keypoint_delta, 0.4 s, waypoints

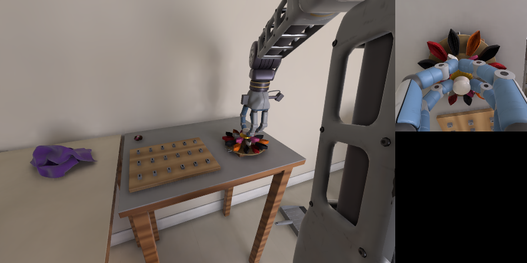R 199 274 526, 0 100 1, 16 1 -99, 0, tips 18 -9 142, 18 3 140, -18 19 146, -18 -18 145. Base. Head -19 28. Camera 344, 0 47 88, 100 0 0

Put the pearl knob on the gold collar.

R500500500499499511502499489t500496502i500506503m500490496r500511496 B500500500
